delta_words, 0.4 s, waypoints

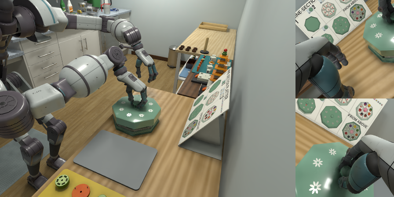R -33 533 767, 0 100 0, 89 0 -45, 17, tips 21 39 153, 34 76 154, 9 77 154. L 7 512 1013, -1 100 0, -84 -1 55, 59, tips 21 -18 153, 33 -98 154, 9 -98 154. Base. Camera 647, 3 55 84, 100 -5 0

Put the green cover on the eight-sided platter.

R left 1 down 1 away 1 tipaway 2 cw 2 tipleft 1 close 15t503524492i497487495m499488495 L left 1 up 1 tipaway 0 open 1t500500500i500500500m500500500 B500500500
